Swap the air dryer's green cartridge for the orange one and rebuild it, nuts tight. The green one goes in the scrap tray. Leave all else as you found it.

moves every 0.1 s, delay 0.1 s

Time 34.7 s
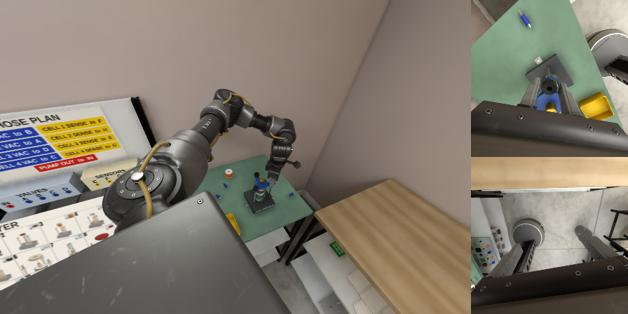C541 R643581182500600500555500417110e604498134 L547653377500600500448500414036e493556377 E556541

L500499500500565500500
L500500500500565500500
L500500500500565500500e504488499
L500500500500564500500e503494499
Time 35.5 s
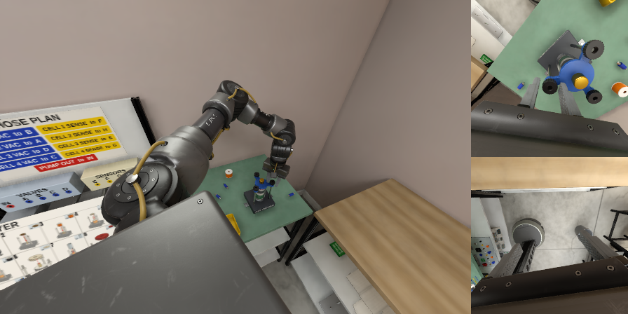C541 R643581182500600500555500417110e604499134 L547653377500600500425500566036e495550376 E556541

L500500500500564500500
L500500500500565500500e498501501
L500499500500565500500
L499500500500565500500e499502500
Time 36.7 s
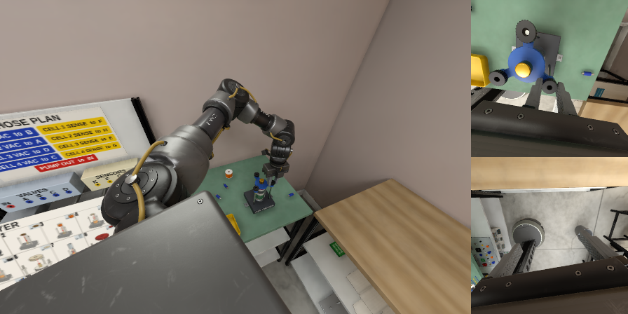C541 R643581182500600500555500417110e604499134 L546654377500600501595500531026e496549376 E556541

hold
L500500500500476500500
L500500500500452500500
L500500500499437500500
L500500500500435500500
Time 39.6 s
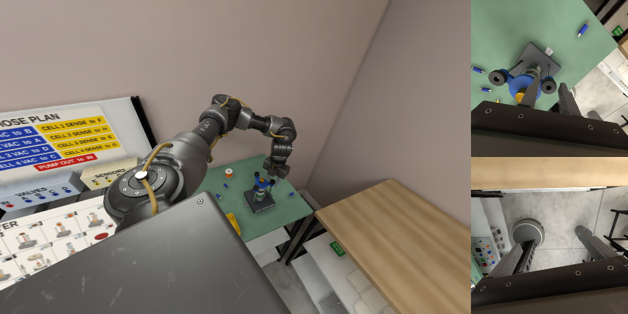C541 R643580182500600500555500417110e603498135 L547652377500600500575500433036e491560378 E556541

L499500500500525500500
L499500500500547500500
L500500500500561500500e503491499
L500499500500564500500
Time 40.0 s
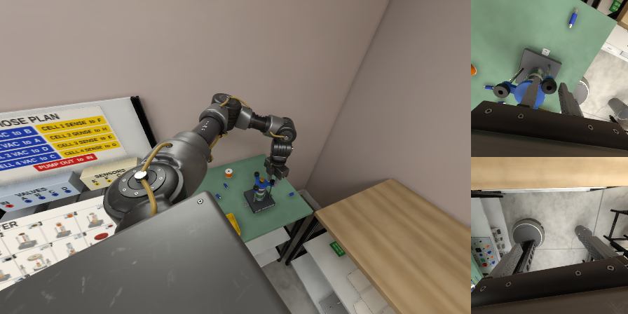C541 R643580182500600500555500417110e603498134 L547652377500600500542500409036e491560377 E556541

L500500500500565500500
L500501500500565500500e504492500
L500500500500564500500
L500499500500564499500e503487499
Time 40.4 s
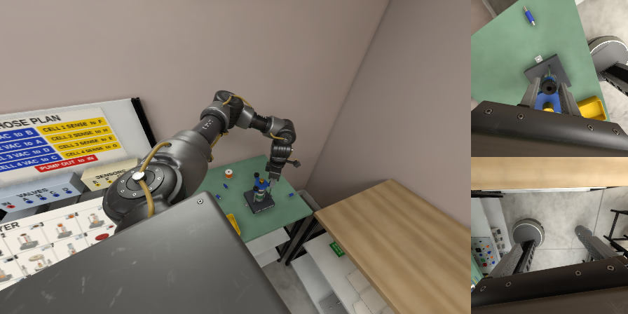C541 R643582182500600500555500417110e604499134 L547653377500600500457500409036e492557377 E556541

L499499500500565500500
L499499500500566500500
L500500500500565500500
L500500500500564500500
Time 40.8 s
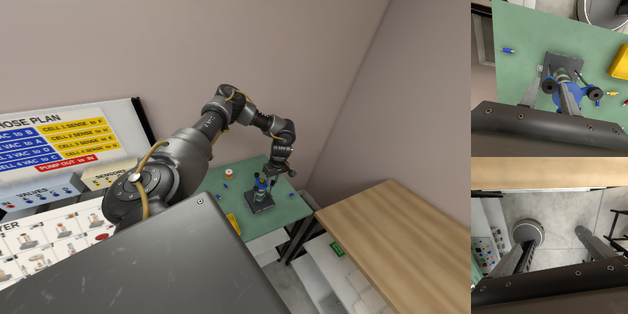C541 R643581182500600500555500417110e604499134 L546653377500600500403500475036e494553377 E556541

L500500500500564500500
L500500500500564500500
L500500500500565500500e499499501
L500499500500565500500
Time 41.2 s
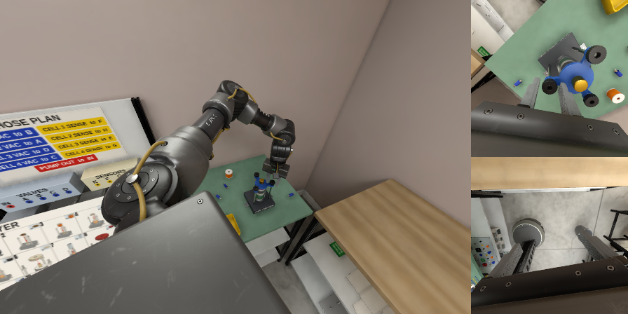C541 R643581182500600500555500417110e604499134 L547653377500600500418500557036e495550376 E556541

L499500500500564500500e497503501
L500500500500565500500
L500500500500564500500e498502501
L501499500500565500500
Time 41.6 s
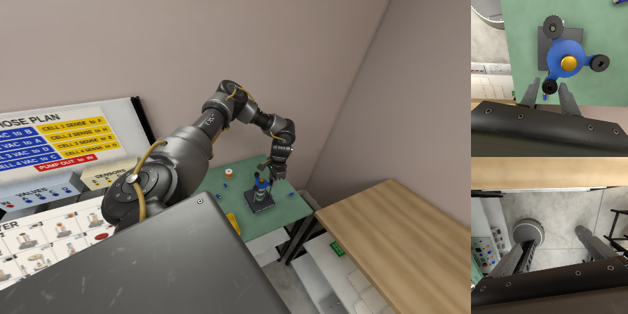C541 R643581182500600500555500417110e604498134 L546653377500600500491500600036e495550376 E556541

L500500500500565500500e500500500
L500500500500565500500e498502501
L500500500500564500500
L499500500500561500464
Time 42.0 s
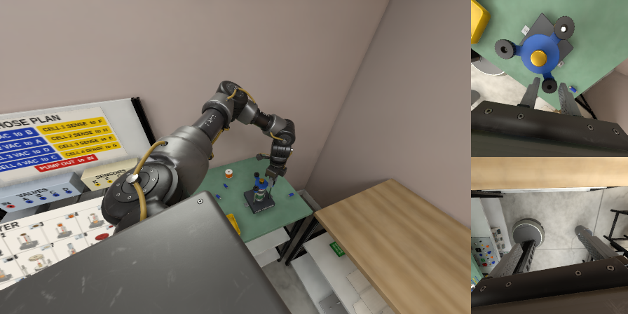C541 R643582182500600500555500417110e604499134 L547653377500600500571500570036e495551376 E556541

L499500500500540500500
hold
L500500499500503500500
hold
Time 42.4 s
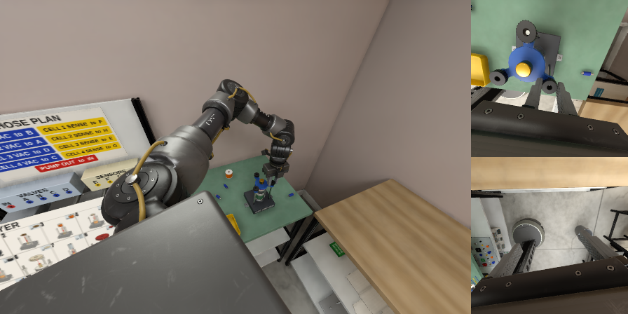C541 R643582182500600500555500417110e604499134 L546654377500600500595500531027e496549376 E556541

hold
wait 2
L500500500500476500500
L500500500500452500500
L500500500500437500500
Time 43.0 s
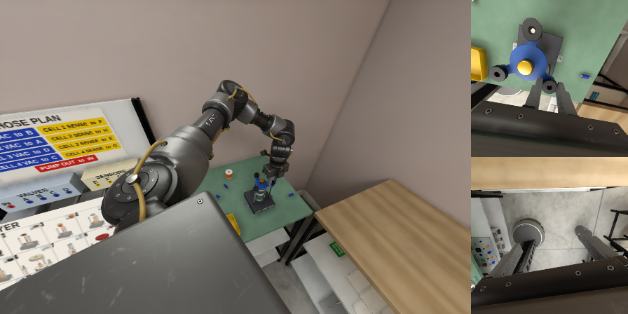C541 R643582182500600500555500417110e604499134 L546654377500600500588500548027e495550376 E556541

L500500500500435500500
L500499499500436500500e496509502
L500499499500436500500
L500499499500435500500
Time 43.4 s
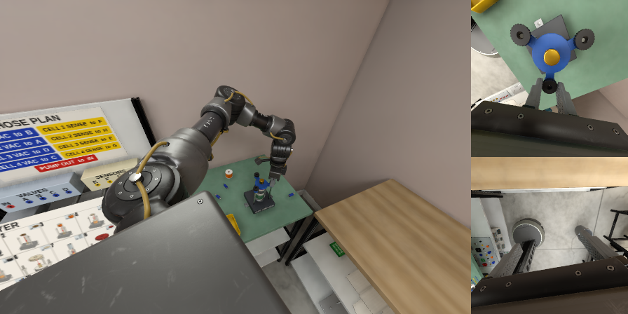C541 R643581181500600500555500417110e604498134 L546653377500600501520500598027e493553377 E556541

L500499499500435499500e497507502
L500499499500435499500
L500499499500435500500
L500499499500436500500
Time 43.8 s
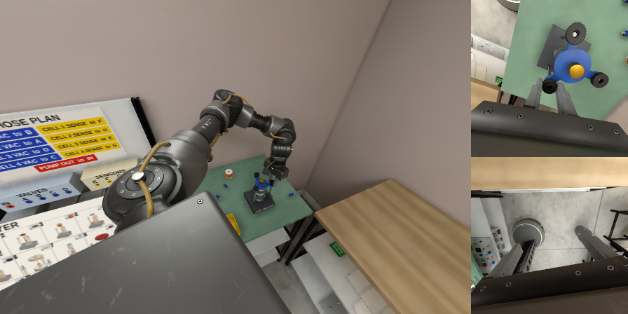C541 R643581182500600500555500417110e604499134 L546653377500600500438500578027e492557377 E556541

L500499499500435499500
L500498499500435499500
L500498499500435500500e499504500
L501498499500436500500e502498500
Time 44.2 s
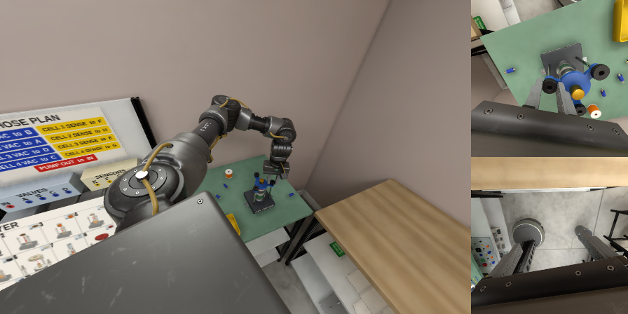C541 R643581181500600500555500417110e604499134 L546653377500600500400500502027e491561377 E556541

L501498499500435499500
L501498499500435499500e501497501
L501498499500436500500
L501498499500436500500e498499499
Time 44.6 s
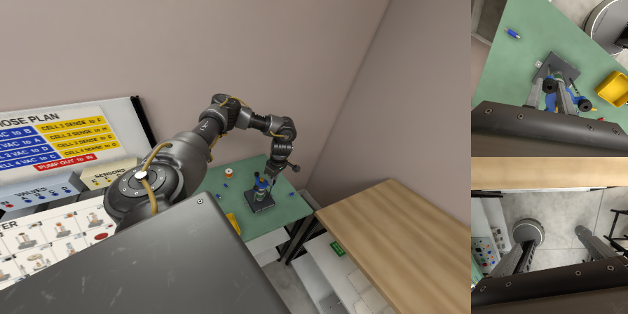C541 R643580182500600500555500417110e603498134 L546652377500600500434500425027e491560377 E556541

L501498499500435499500e498497500
L501498499501435500500
L501497499501435500500e499499500
L501497499500435500500e498498500
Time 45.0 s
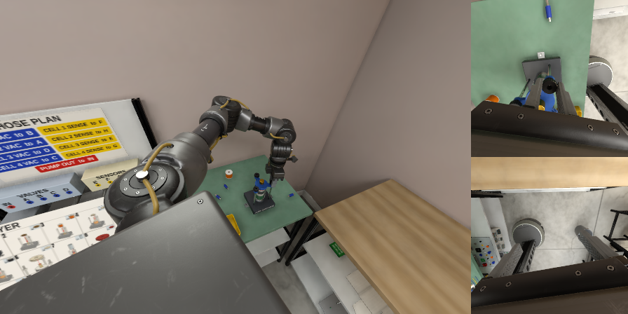C541 R643582182500600500555500417110e604499134 L546654377500600500515500401027e491561377 E556541

L501497499500439500500
L500499499500460500500
L499501500500482500500
hold
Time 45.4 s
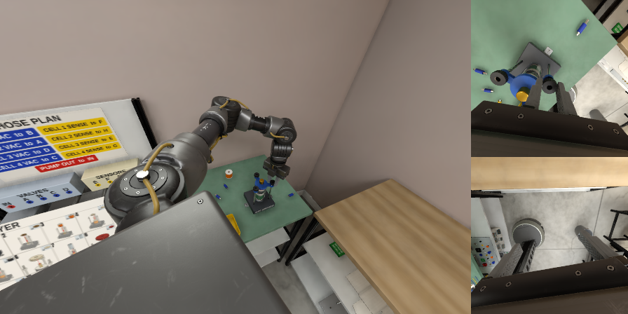C541 R643582182500600500555500417110e604499134 L547653377500600500573500432027e491562378 E556541

hold
hold
L504490499500507500500
L511480498500517500500e512479499
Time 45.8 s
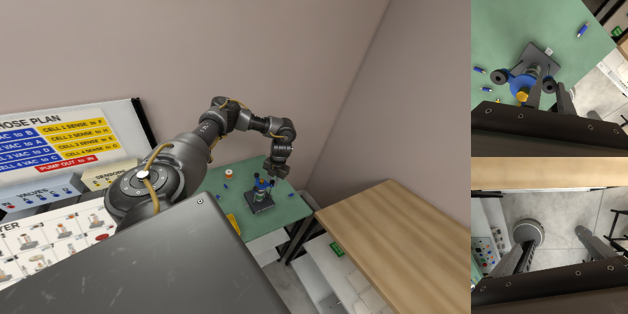C541 R643582182500600500555500417110e604499134 L547653377500600500574500433027e490562377 E556541

L523479495500534500500e524473495
L533486494501549500500e535478489
Re499500500 L540499493501558501500e542490485
L540511493500559500500e543498484
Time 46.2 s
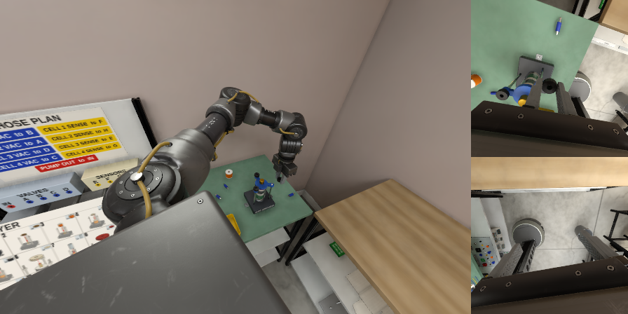C541 R643582182500600500555500417110e604500134 L556647375500600500533500406027e498555376 E556541

L535524494500560500500e539511483
L530528496500560499500e534513483
L521536496501560500500e531518483
L517539497501561500500e529518482
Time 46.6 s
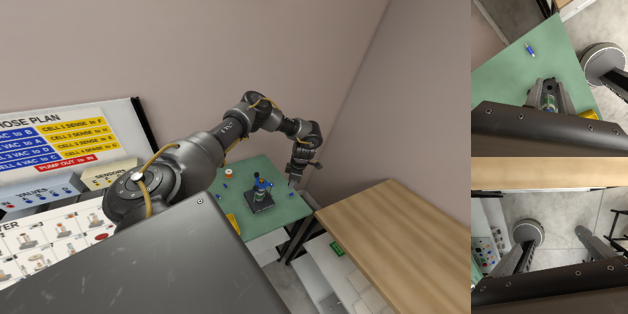C541 R643581182500600500555500417110e603498134 L569655373500600500454499411027e514556369 E556541

L513541498501560499500e523523485
L510543498500560499500e518527485
L506544499500560500500e514533485
L504544500500557500500e511537484
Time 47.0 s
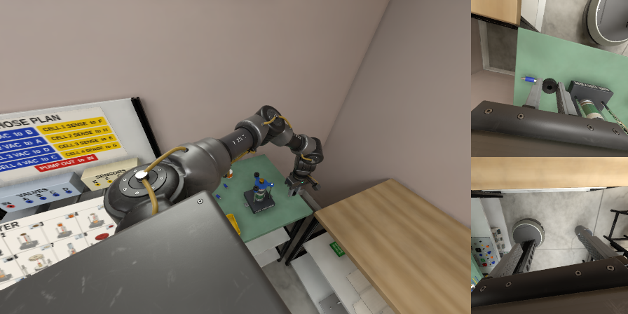C541 R643581182500600500555500417110e603499135 L574671372500600500404500472027e524564362 E556541

L501541500500543500500
L500534499500526499500
L499521500501511499500
hold
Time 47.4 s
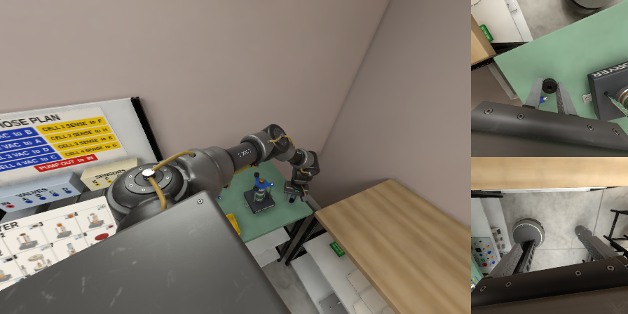C541 R643581182500600500555500417110e603498134 L575685372500600500403500523027e528577355 E556541

hold
hold
L500508500
L500516500
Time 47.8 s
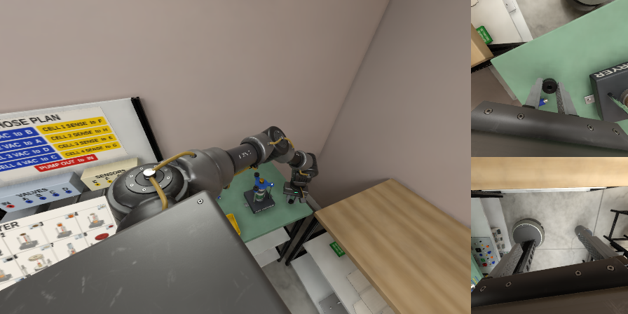C541 R643581182500600500555500417110e604498134 L575686372500600501403500524027e528578355 E556541

L499518499
L500512500499500500516
L500506500
L500502500500500500500
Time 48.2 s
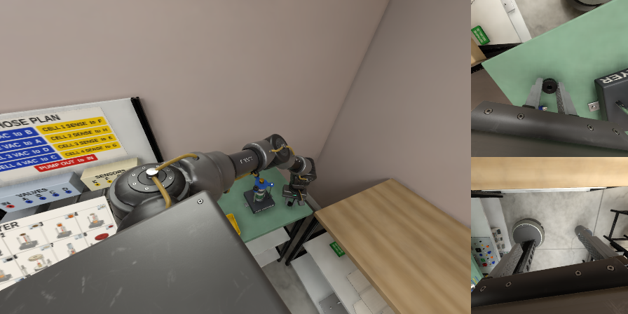C541 R643581182500600500555500417110e603498134 L575692372500600500403500524027e529583352 E556541

hold
hold
hold
L500488500500501500500
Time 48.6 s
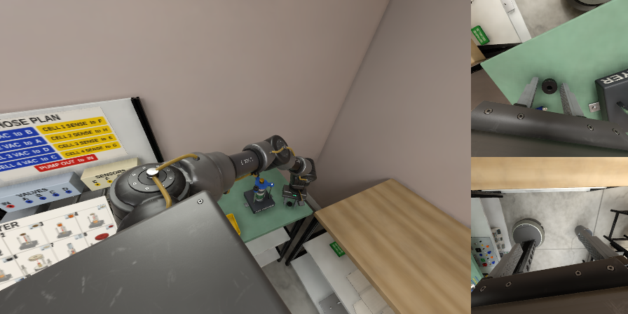C541 R643581182500600500555500417110e604498134 L575692372500600500403500524043e530584351 E556541

L500475500500505500500
L498459501500520500500e488468522
L494451500500538500500e485459524
L489445500500551500500e479454526
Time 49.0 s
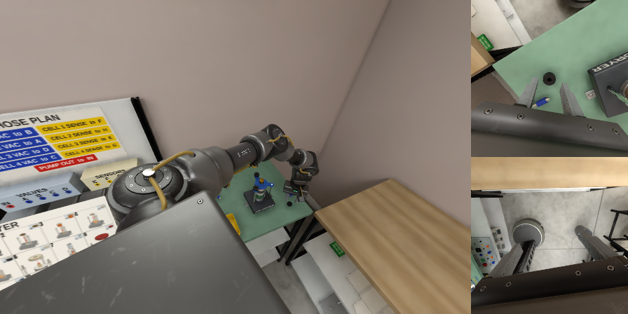C541 R643581182500600500555500417110e603498134 L574682372500600500408500540043e527577356 E556541

L484445499500557500500e477450524
L477448498499560501500e473456523
L472451498499560501500e469457521
L466456498499559501500e462464521
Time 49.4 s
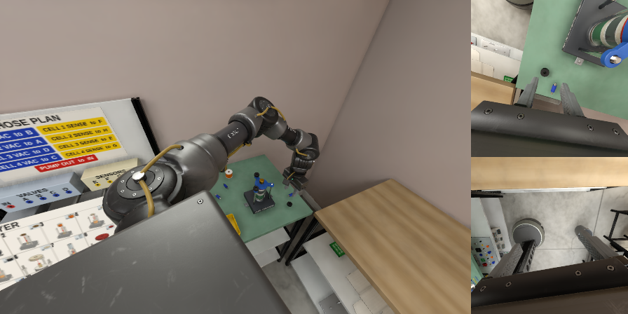C541 R643582182500600500555500417110e604499134 L568661371500600500462500592043e518559366 E556541

L460460497499559500500e458468519
L455466497499559501500e454477518
L451471497500560500500e450479516
L447478496500560501500e446488515
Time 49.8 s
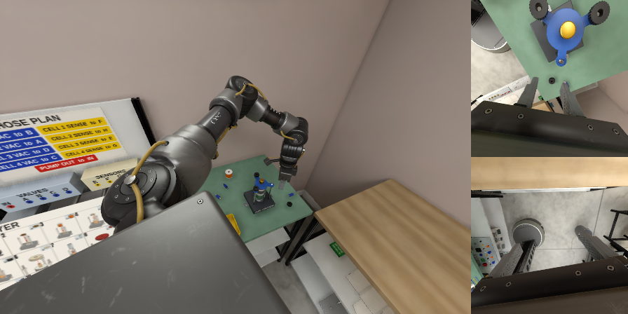C541 R643581182500600500555500417110e604498134 L553646370500600500539500592043e502546374 E556541

L445485496499558501500
L447495497499553501500
L451504497499545501500e454507507
L466513497500529501500e469515505
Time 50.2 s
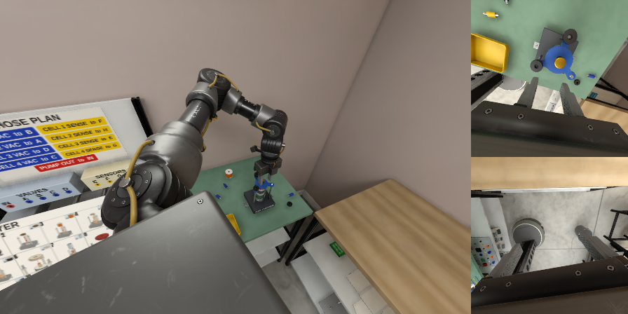C541 R643581182500600500555500417110e604498134 L532641369500600500591500540043e482542379 E556541

L482518499500513500500
L495514500
L499507500
hold
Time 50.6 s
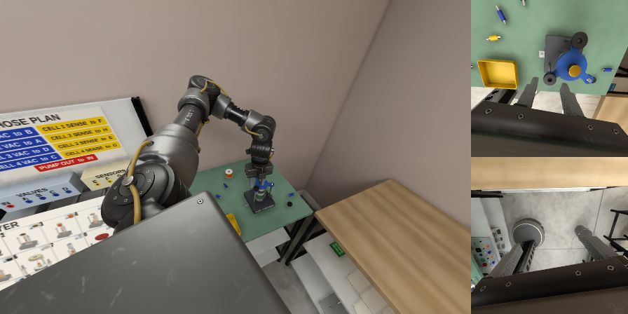C541 R643581182500600500555500417110e604498134 L525646368500600500597500523043e474547380 E556541

hold
hold
L500509500
L501518500
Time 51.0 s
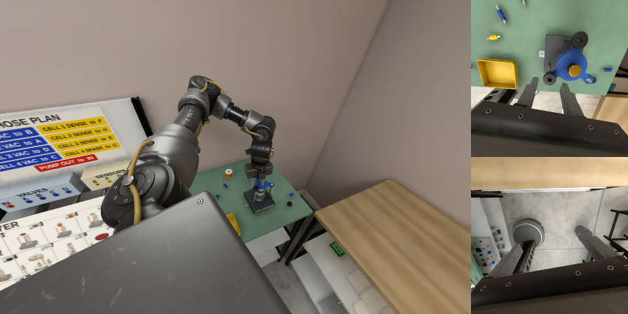C541 R643581182500600500555500417110e604498135 L525647369500600500597500523043e474547380 E556541

L501521500
L501516500
L500509500
hold
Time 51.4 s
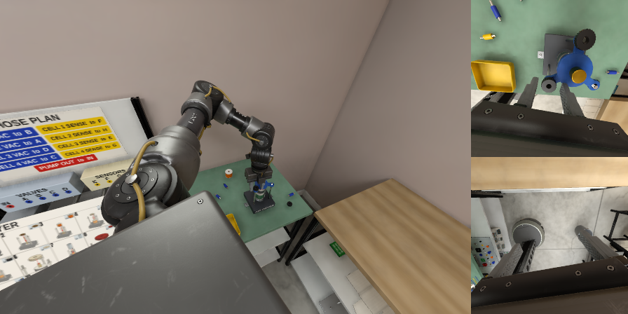C541 R643581182500600500555500417110e603498134 L526654368500600500597500523043e475551380 E556541

hold
L499499499500500500460
L500499500500500501460
L501500500500500501460
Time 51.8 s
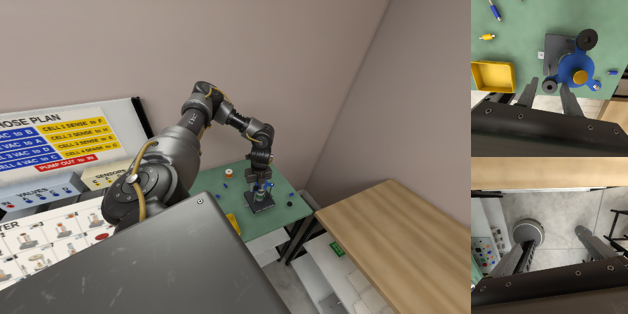C541 R643581182500600500555500417110e604498134 L526654369500600500597500523043e476551380 E556541

L501500500500500500460
hold
hold
hold
hold
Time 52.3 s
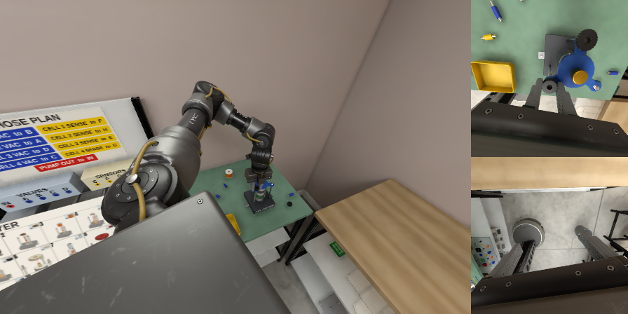C541 R643581182500600500555500417110e604498134 L526654369499600500597501523027e476551380 E556541

L501500500500476499500
L501500500500452500500
L500500500500437500500e497504500
L500500500500436500500
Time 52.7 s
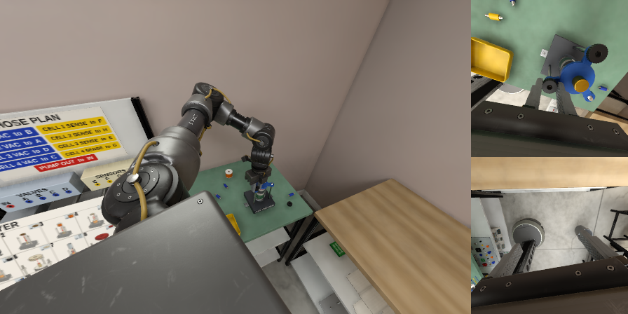C541 R643581182500600500555500417110e604498134 L526654369499600500580501559027e476552380 E556541

L500500500501436500500
L500500500501435500500
L500500500501434500500e499505501
L500500499501435500500
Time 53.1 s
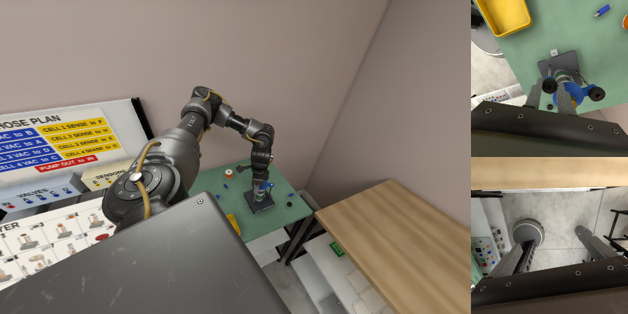C541 R643582182500600500555500417110e604499134 L526655369500600499506501600027e474555380 E556541

L500500499501436500500
L500500499501436500500e499504500
L500500499500436500500
L500500499500435501500
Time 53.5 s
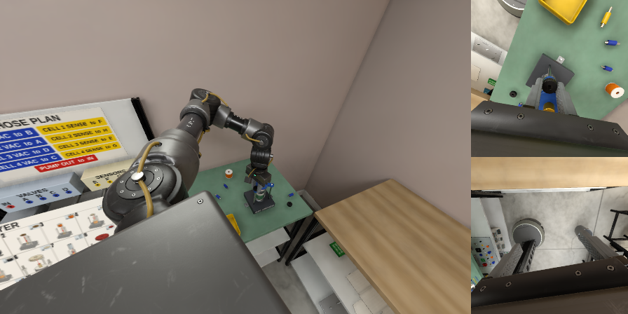C541 R643582182500600500555500417110e604499134 L526655369500600500428500569027e473557380 E556541

L500500499500435501500
L500500499500435501500e502504500
L501500498500435501500
L501500498500435501500
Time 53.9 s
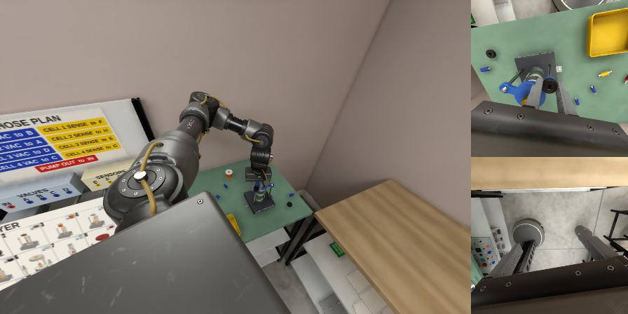C541 R643582182500600500555500417110e604499134 L526654369500600500401500489027e472559380 E556541

L501500498500435501500e500502500
L501500499500436500500
L501500499500436500500
L501500499500435500500
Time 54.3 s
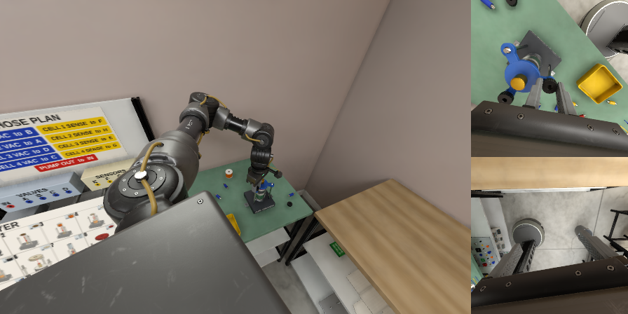C541 R643581182500600500555500417110e604498134 L525654369500600500444500417027e472559380 E556541

L501500499500435500500
L501500499500435500500e499501500
L501500499500435500500
L501500499500440500510
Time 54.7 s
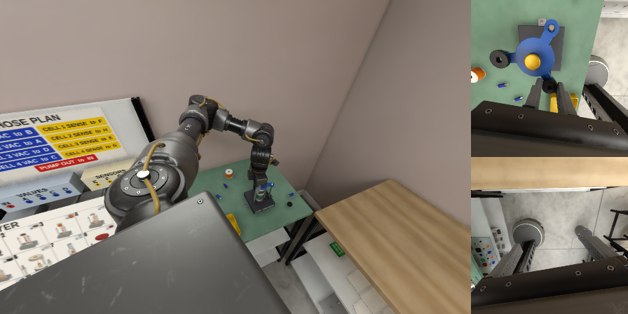C541 R643581182500600500555500417110e604499134 L525654369500600500528500404027e472562380 E556541

L501500499500459500500
hold
hold
L500500500500504500500
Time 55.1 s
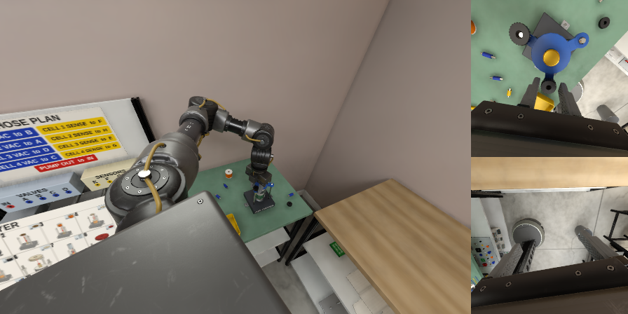C541 R643581182500600500555500417110e604499134 L526654368500600500569500427037e471563380 E556541

L500500500500524500500
L500500500500547500500
L500500500500561500500e503495500
L500500500500564500500
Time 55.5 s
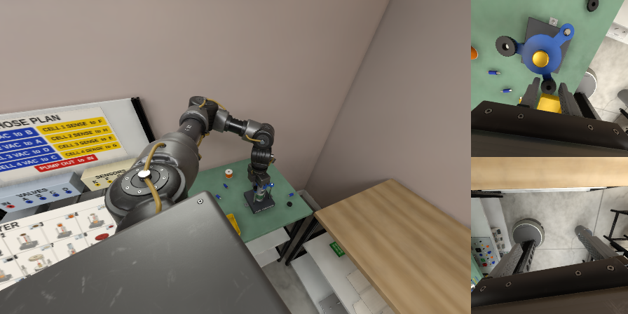C541 R643581182500600500555500417110e604499134 L526654368500600500534500406037e471562380 E556541

L500499501500564500500
L499500500500565500500e501495501
Re499502500 L500500500500565500500
L500500500500564500500
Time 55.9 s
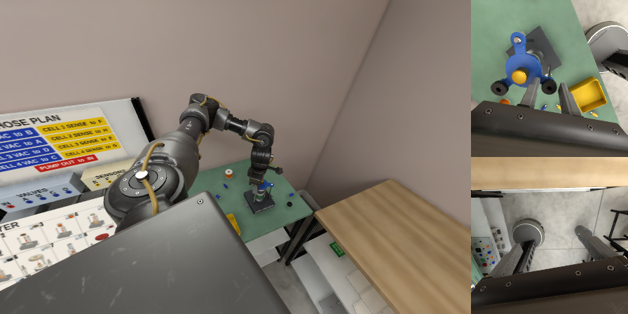C541 R643581182500600500555500417110e604498134 L526653369500600500450500413037e472559380 E556541

L500499500499564500500
L499501499499565500500
L500500500500565500500
L500499500500566500500
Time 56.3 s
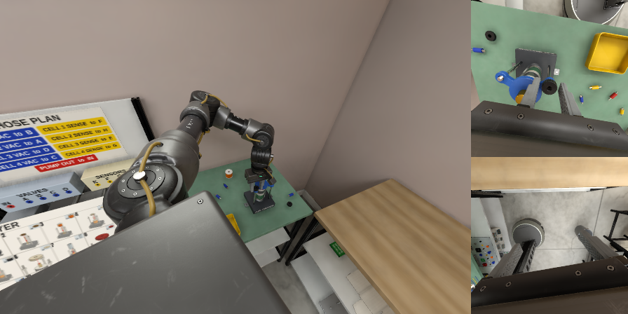C541 R643582182500600500555500417110e604499134 L526654368500600499402500482037e473558380 E556541

L500500500500565500500
L500500500500564499500e501493500
L500500500500564499500
L500499500500565500500
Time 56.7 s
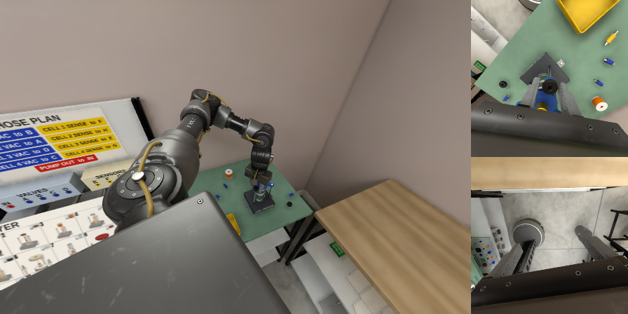C541 R643582182500600500555500417110e604499134 L526654369500600500423500564037e473557380 E556541

L500500500500565500500
L500500500500565500500
L500500500500565500500e502494501
L500500500500565500500
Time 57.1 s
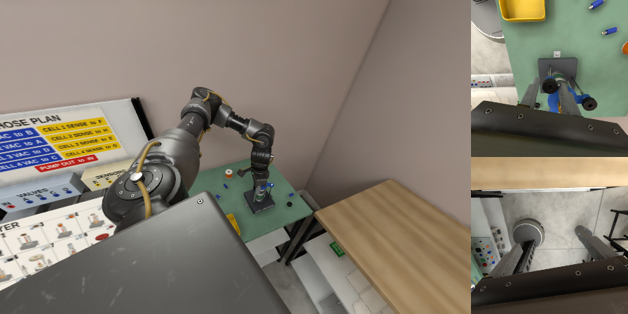C541 R643582182500600500555500417110e604499134 L526654369500600500500500600037e474556380 E556541

L500499500499564500500
L500500500499565500500e502494500
L500500500500565500500
L500500500500561500464
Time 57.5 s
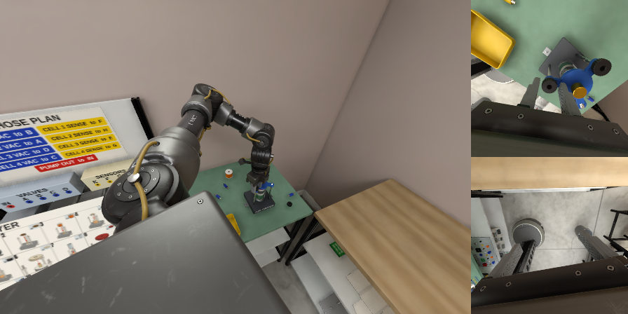C541 R643581182500600500555500417110e604499134 L526654369500600500576500565037e475553380 E556541

L500500499500541500500
L500499500
hold
L500500501500500500500
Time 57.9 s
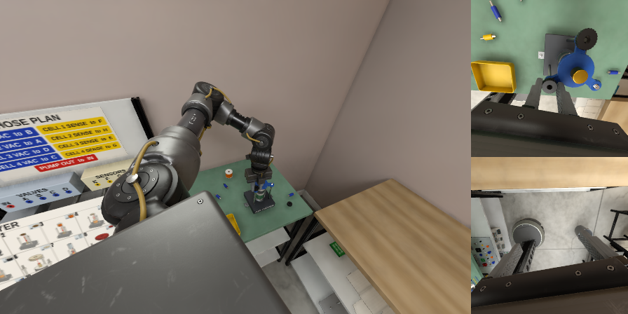C541 R643581182500600500555500417110e604499134 L526654368500600500597500523027e476552380 E556541

hold
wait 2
L500499501500475500500
L500499501500451500500e498501500
L500499501500437500500
